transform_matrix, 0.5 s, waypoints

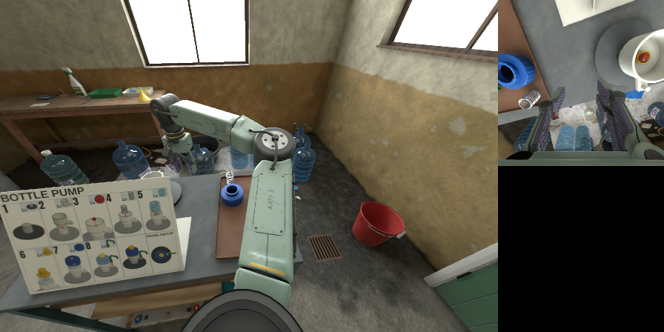R 772 196 145, 0 0 -100, 25 97 0, 54. Base. Camera 240 -8 584, 76 -7 -65, -10 -100 0
matrix: -0.969 0.249 0.003 0.772 0.249 0.969 0.002 0.196 -0.002 0.003 -1.000 0.145; gripper: 0.054
base: 0.000 0.000 0.000

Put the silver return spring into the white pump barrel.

matrix: -0.968 0.250 0.000 0.802 0.250 0.968 -0.002 0.026 0.000 -0.001 -1.000 0.099
